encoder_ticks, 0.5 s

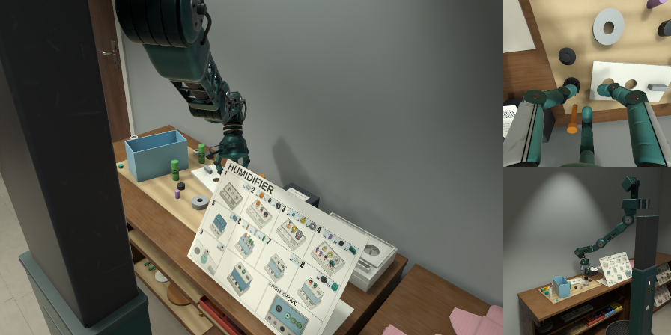R joints -33 41 33 -13 -110 -19, 461 224 104, 4 3 -100, 61 79 5, 38, tips 0 -27 152, 24 14 153, -24 14 152. Torso joints 819. Base. Camera -245 -473 752, 64 56 -52, 68 -73 5
1669,2519,2429,1902,801,1827,38,0,-27,152,24,14,153,-24,14,152,819,0,0,2048

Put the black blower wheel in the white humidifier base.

1666,2455,2530,1696,879,1464,38,0,-27,152,24,13,153,-23,14,152,819,0,0,2048
